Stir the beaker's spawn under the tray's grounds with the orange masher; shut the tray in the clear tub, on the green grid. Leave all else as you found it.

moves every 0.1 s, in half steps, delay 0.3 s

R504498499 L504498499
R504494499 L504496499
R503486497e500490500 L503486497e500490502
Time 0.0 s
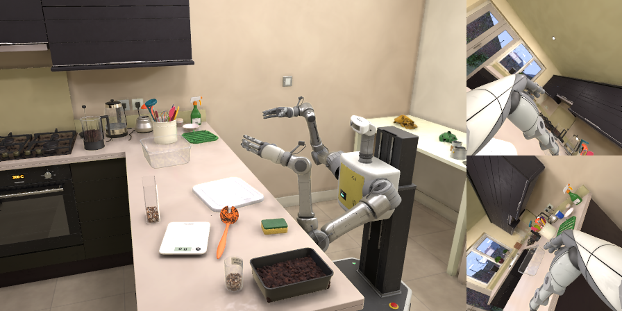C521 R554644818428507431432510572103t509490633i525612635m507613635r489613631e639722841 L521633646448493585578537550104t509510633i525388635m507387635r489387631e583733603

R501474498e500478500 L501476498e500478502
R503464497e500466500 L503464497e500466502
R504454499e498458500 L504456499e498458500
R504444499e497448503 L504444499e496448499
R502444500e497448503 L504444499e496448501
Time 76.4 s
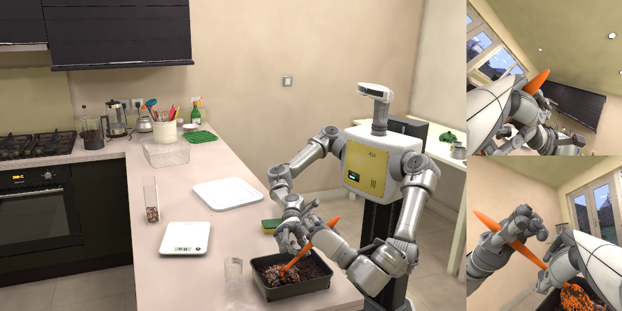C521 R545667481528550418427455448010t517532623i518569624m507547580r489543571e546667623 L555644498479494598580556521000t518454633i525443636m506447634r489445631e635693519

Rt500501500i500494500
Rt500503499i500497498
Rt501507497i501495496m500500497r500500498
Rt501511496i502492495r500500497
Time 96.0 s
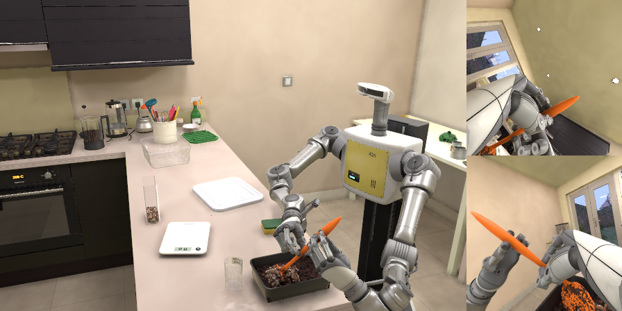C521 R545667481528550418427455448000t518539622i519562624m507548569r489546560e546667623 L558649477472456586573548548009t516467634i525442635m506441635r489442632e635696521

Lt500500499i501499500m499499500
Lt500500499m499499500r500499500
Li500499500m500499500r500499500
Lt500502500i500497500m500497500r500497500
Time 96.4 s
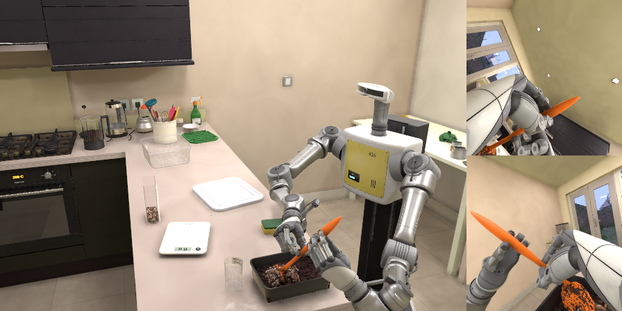C521 R545667481528550418427455448000t518539622i519562624m507548569r489546560e546667623 L558649477472456586573548548011t515468634i525441635m506441635r489441632e635696521

Lt499505501i500491500m500491500r500492500
Li500489500m500489500r500491499
Lt500502501m501493500r500491500
Lt500498500r500495500
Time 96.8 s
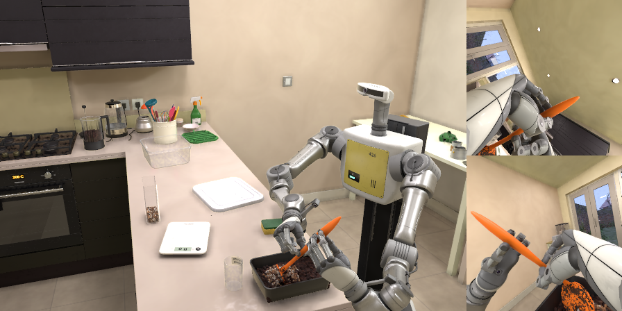C521 R545667481528550418427455448000t518539622i519562624m507548569r489546560e546667623 L558649477472456586574548548014t515469633i525439635m505438636r489439632e635696521

hold
Li499500500
Lt500499500
hold
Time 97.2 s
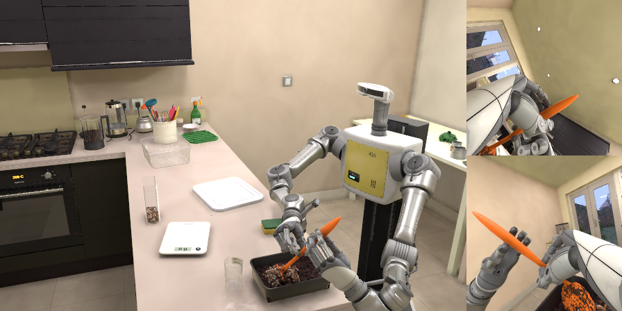C521 R545667481528550418427455448000t518539622i519562624m507548569r489546560e546667623 L558649477472456586574548548028t515473634i525428635m506429636r489428632e635696521

L501496504
hold
L501496506
hold
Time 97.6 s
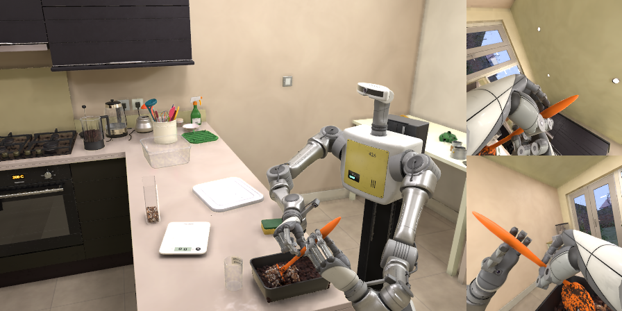C521 R545667481528550418427455448000t518539622i519562624m507548569r489546560e546667623 L558649477472456586574548548026t515471634i525428635m506429636r489428632e635696521

L501496506
hold
hold
hold
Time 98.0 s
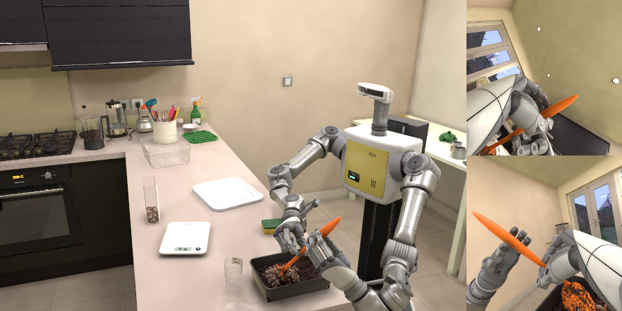C521 R545667481528550418427455448000t518539622i519562624m507548569r489546560e546667623 L558649478472456586574547548026t515471634i525428635m506429636r489428632e635696521

hold
hold
L501496506m500502499r500502500
L500496508t500497500i500503500
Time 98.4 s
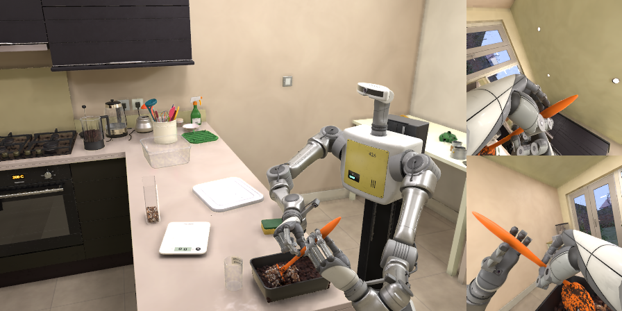C521 R545667481528550418427455448000t518539622i519562624m507548569r489546560e546667623 L558649478472456586574547548026t515471634i525428635m506429636r489428632e635696521

Lt501493498i500503499m500502499r500502500
Lt500499500i501500500m500501500
Lt499500500i500499500m500499500
Lt500490498i499505499m500502500
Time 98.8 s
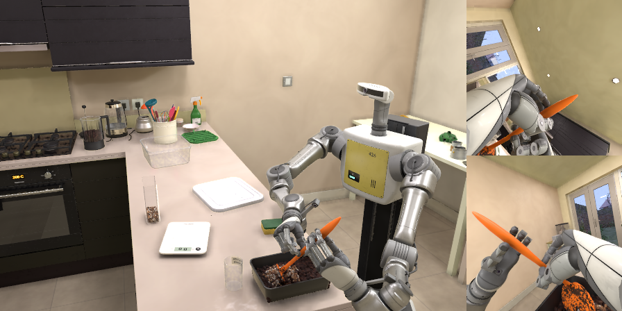C521 R545667481528550418427455448000t518539622i519562624m507548569r489546560e546667623 L557649478472456586574548548024t515470634i525429635m506430635r489429632e635697521

Lt502479493i498512497m500505498
Lt499503501i500500501m500501501r500503500
Li501496501m500503501r500505500
Lt499499500i500501500m500500501
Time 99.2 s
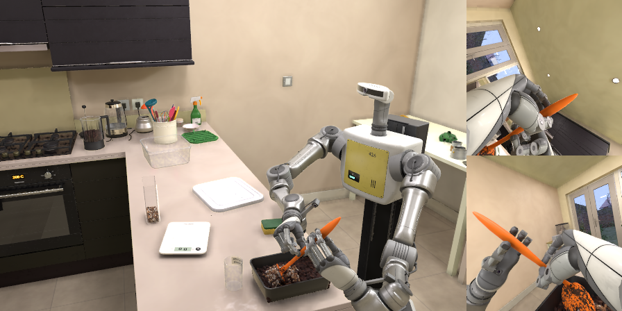C521 R545667481528550418427455448000t518539622i519562624m507548569r489546560e546667623 L557649478472456586574547548019t516466633i524431635m506431635r489430631e635697521

Lt502478492i499512496m500505497r500503500
Lt504463483i498520492m500509495r500502500
Lt504466483i498519492m500510496
Lt503468484i498520492r500507497
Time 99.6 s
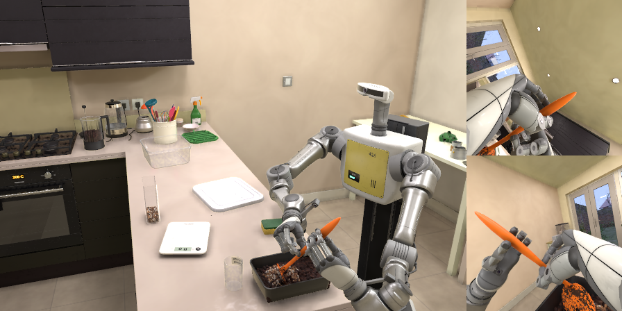C521 R545667481528550418427455448000t518540622i519563624m507548569r489546560e546667623 L557649478472456586574547548017t516466634i525432635m506434635r489435632e635697521

Lt503469484r500508497
Lt503468484i497520492
Lt503468484r500506498
Lt503468483
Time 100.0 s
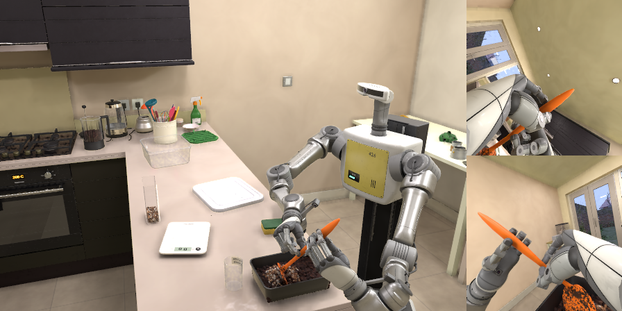C521 R545667481528550418427455448000t518540622i519563624m507548569r489546560e546667623 L557649478472456586574547548007t517458632i525435634m506436634r489436632e635697521

Lt503468483
Lt503468483
Lt503468484
Lt503468484
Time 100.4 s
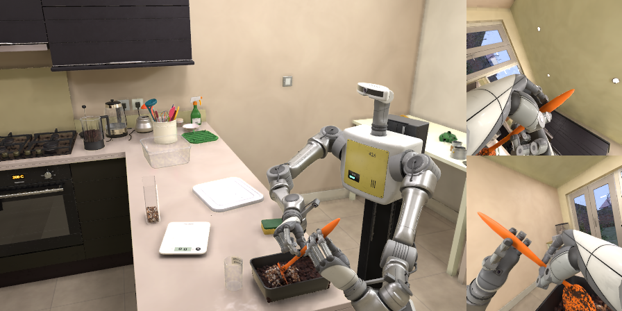C521 R545667481528550418427455448000t518540622i519563624m507548569r489546560e546667623 L557649478472456586574548548007t517459632i525435634m506436634r488437631e635697521

Lt503468484
Lt503468483
Lt503468483
Lt503468484
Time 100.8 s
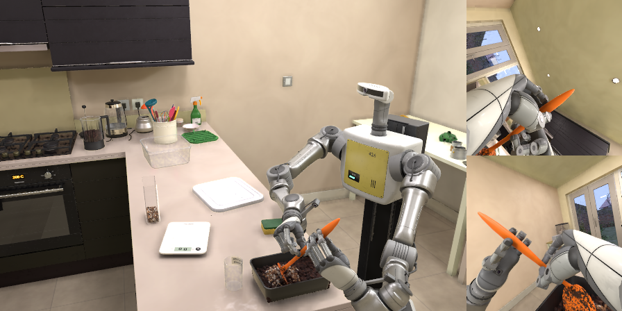C521 R545667481528550418427455448000t518540622i519563624m507548569r489546560e546667623 L557649478472456585574548548007t517459632i525435634m506436634r488437631e635697521

Lt503468484
Lt503468484
Lt503468484i497520491r501507497
Lt503468484
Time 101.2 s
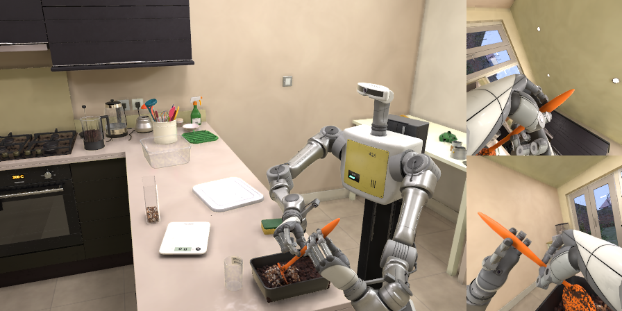C521 R545667481528550418427455448000t518540622i519563624m507548569r489546560e546667623 L557649478472456585574548548007t517459632i525435634m506436634r488437631e635697521

Lt503468484i496520491
Lt503468483r500506498
Lt503468483
Lt503468484
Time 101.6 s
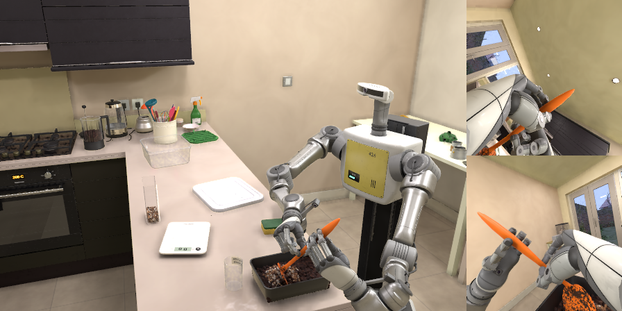C521 R545667481528550418427455448000t518540622i519563624m507548569r489546560e546667623 L557649478472456586574548548007t517459632i526436634m506436634r489437631e635697521

Lt503468484
Lt503468484
Lt503469484r500507497
Lt503469484
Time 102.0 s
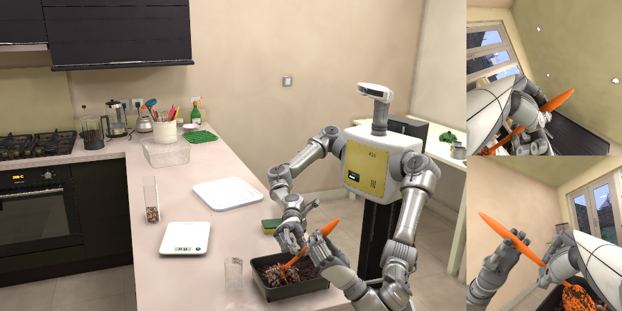C521 R545667481528550418427455448000t518540622i519563624m507548569r489546560e546667623 L557649478472456586573548548007t517458632i523435634m506436634r489437631e635697521

Lt503469484
Lt503469484
Lt503469484
Lt503469484
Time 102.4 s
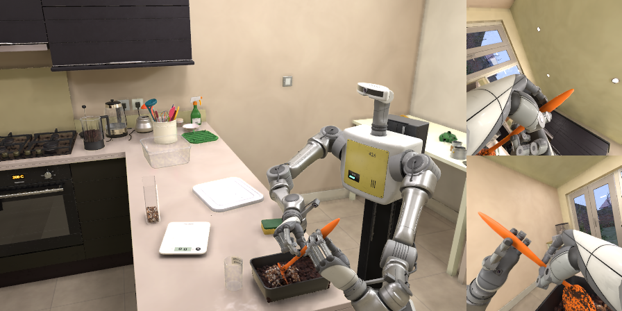C521 R545667481528550418427455448000t518540622i519563624m507548569r489546560e546667623 L557649478472456586573548548007t517459632i523435634m506436634r489437631e635697521

Lt502469484
Lt502469484
Lt502469484
Lt502469484
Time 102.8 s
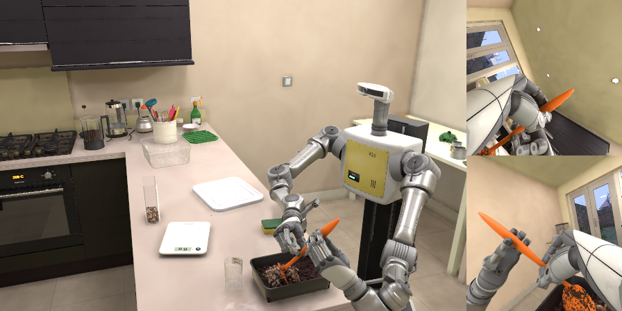C521 R545667481528550418427455448000t518540622i519563624m507548569r489546560e546667623 L557649478472456586573548548007t517459632i523435634m506436634r489437631e635697521

Lt502469484
Lt502469484
Lt502469484
Lt502469484
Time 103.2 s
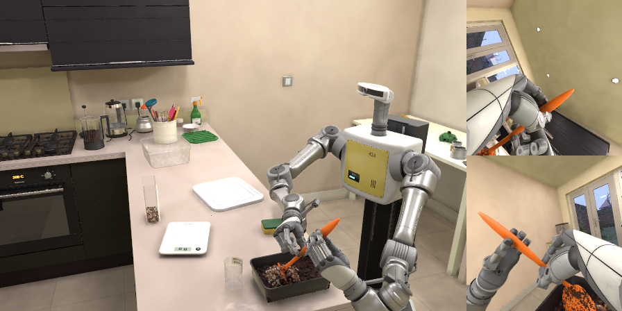C521 R545667481528550418427455448000t518540622i519563624m507548569r489546560e546667623 L557649478472456586573548548007t517459632i523435634m506436634r489437631e635697521

Lt502469484
Lt502469484
Lt502469484
Rt500509496m500501499r500501500 Lt502469484
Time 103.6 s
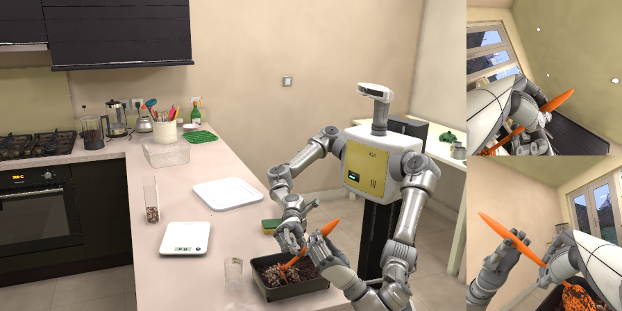C521 R545667481528550418427455448000t518540622i519563624m507548569r489546560e546667623 L557649478472456586573548548007t517459632i523435634m506436634r489437631e635697521

Rt500509496 Lt502469484
Rt500509496 Lt501469484
Rt500509497 Lt501469484
Lt501469484
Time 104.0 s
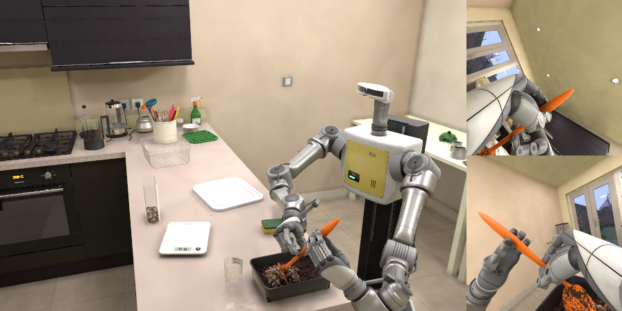C521 R545667481528550418427455448000t518540622i519563624m507548568r489546560e546667623 L557649478472456586573548548007t517459632i523435634m506436634r489437631e635697521

Lt501469484
Lt501469484
Lt501469484
Rt501512495i502488494 Lt501469484
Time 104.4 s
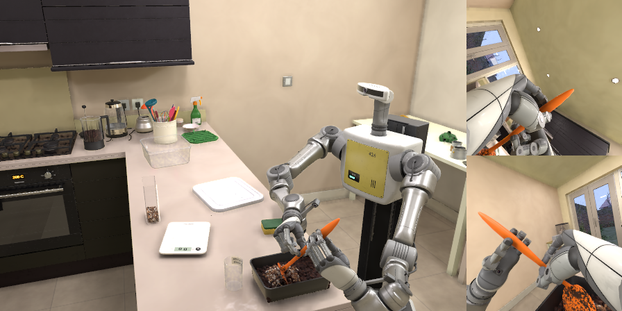C521 R545667481528550418427455448000t518540622i519563624m507549568r489546560e546667623 L557649478472456585573548548007t517459632i523435634m506436634r489437631e635697521

Rt501513495i502487494 Lt501469484
Rt501514495 Lt501469484
Rt501514495 Lt501469484
Rt501514495 Lt501469484
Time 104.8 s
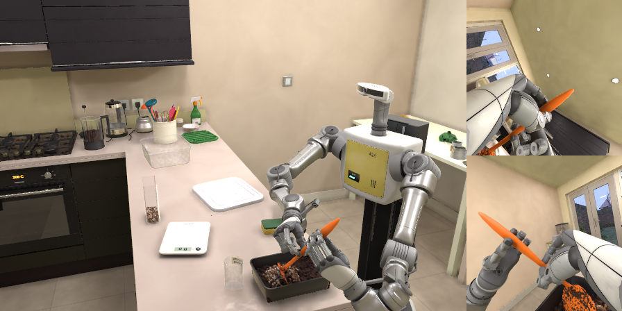C521 R545667481528550418427455448000t518540622i519563624m507549568r489546560e546667623 L557649478472456586573548548007t517459632i523435634m506436634r489437631e635697521

Rt501513494i502487493 Lt501469484
Rt501513494 Lt501469484
Rt501513494 Lt500469485
Rt501513495 Lt500469485
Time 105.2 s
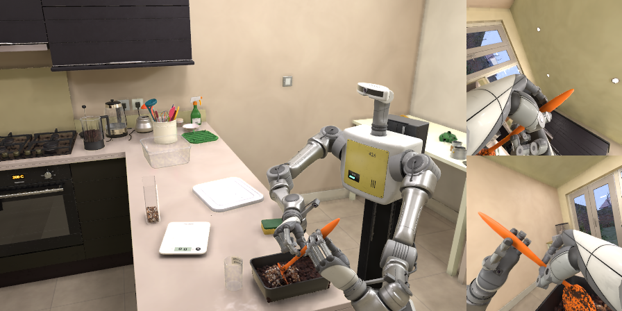C521 R545667481528550418427455448000t518540622i519563624m507549568r489546560e546667623 L557649478472456585573548548007t517459632i523435634m506436634r489437631e635697521

Rt501513495 Lt500469485
Rt501513495 Lt500469484
Rt501513495 Lt500469484
R497502507t501513495 L499500506t500469484
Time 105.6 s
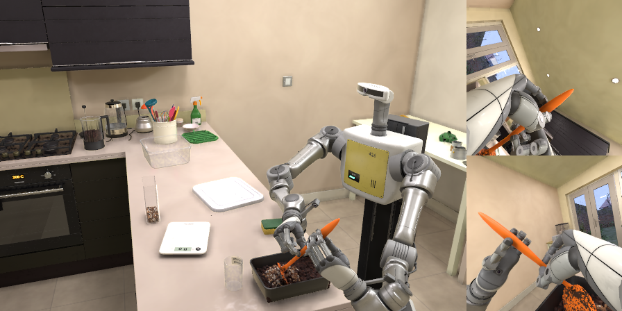C521 R545667481528550418427455448000t518540622i519562624m507549568r489546560e546667623 L557649478472456585573548548007t517459632i523435634m506436634r489437631e635697521

R496506511t501513495 L498506509t500469485
R510506518t501513495 L512506518t500469485
R529502528t501513495 L531500528t500469485
R527494537t501513495e481504523 L529494536t500469484
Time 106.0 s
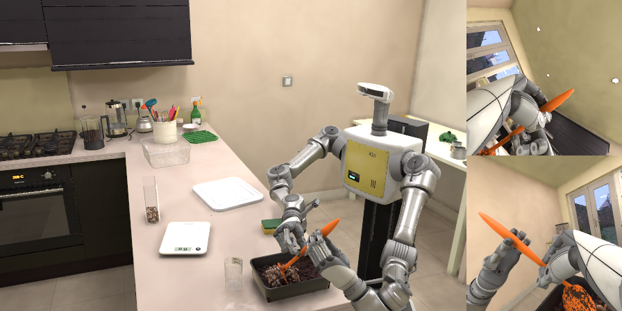C521 R545668481528550418427455448000t518540622i519562624m507549568r489546560e546668623 L557649478472456586573548548007t517459632i523435634m506436634r489437631e635697521

R508488541t500513495 L508486541t500469484
R476488530t500513495 L478486530t500469484
R456494513t500513495 L456492513t500469484
R454500488t500513495 L456500486t499469484
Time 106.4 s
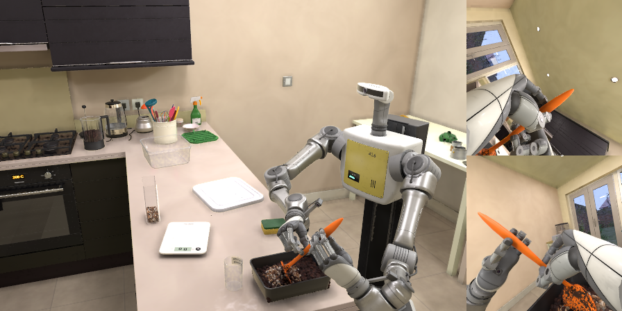C521 R548669486527550418427455449000t518540622i519562624m507549568r489546560e543670627 L561650483472456585573548548007t517459632i523435634m506436634r489437631e638704525

R468508470t500513495 L470508468t499469484
R492508465t500513495 L496508464t499469485
R512502471t500513495 L514502472t499470485
R535496492t500513495 L537498491t499469485
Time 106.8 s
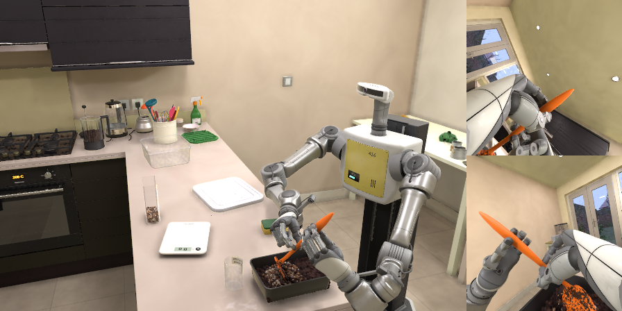C521 R542667488528549418427455448000t518540622i519562624m507549568r489546560e541668630 L554649485473456586574548548007t517459632i523435634m506436634r489437631e634701526

R554496512t500513495e502506501 L557496513t499469484
R553498533t500513495 L555498532t499469484
R539496542t500513495 L539494542t499469484
R505494540t500513495 L505492540t499469484
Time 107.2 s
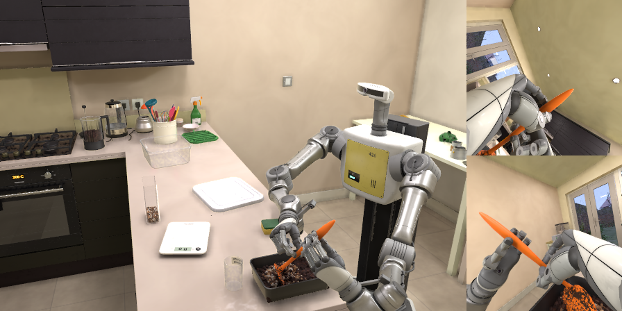C521 R543669482528550418427455448000t518540622i519562624m507549568r489546560e546669624 L556650479472456585573548548007t517459632i523435634m506436634r489437631e634697522

R474488529t500513495 L476486528t499469484
R449488510t500513495 L451488510t499469485
R437494492t500513495 L438494492t499470485
R443502476t500513495 L447502476t498470485
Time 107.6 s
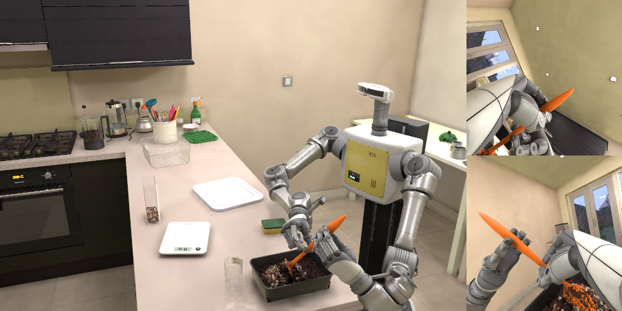C521 R550668489527550418427455449000t518540622i519562624m507549568r489546560e542670629 L563650486472456585573548548007t517459632i523435634m506436634r489437631e640707528

R461506466t500513495 L465508465t498470485
R495506468t500513495 L498506467t498470485
R526500478t500513495e528500469 L527500477t498470485
R550496496t500513495e515506486 L552496496t498470485
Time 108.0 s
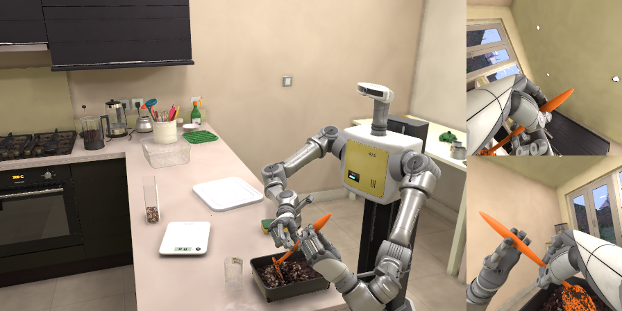C521 R540668487528550418427455448000t518540622i519562624m507549568r489546560e541668629 L552649484473456586574548548007t517459632i523435634m506436634r489437631e633699525

R563496514t500513495i503487493e504514501 L565496515t498469485
R555498532t500513495e492518516 L557498532t498469485
R536498541t500513495e481510525 L538496540t498469485
R505492538t499513495 L503492538t498469485
